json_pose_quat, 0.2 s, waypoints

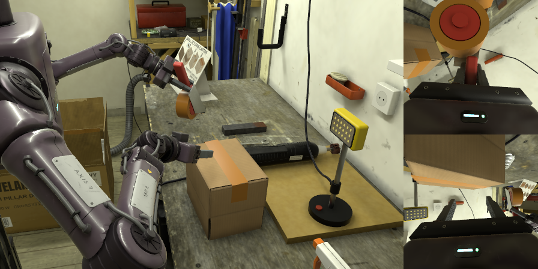R 478 -3 249, 76 46 -45, -55 83 -8, 70. L 566 344 308, 79 -35 -50, 59 65 48, 22. Base. Camera 191 -799 765, 31 82 -48, 94 -34 1
{"right": {"position": [0.478, -0.003, 0.249], "rotation": [0.513, -0.267, 0.807, 0.118], "gripper": 0.070}, "left": {"position": [0.566, 0.344, 0.308], "rotation": [0.498, 0.419, 0.758, 0.041], "gripper": 0.022}, "base": [0.000, 0.000, 0.000]}

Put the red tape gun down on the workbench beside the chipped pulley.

{"right": {"position": [0.483, -0.027, 0.247], "rotation": [0.484, -0.314, 0.806, 0.130]}, "left": {"position": [0.563, 0.352, 0.297], "rotation": [0.481, 0.521, 0.696, 0.115], "gripper": 0.000}}
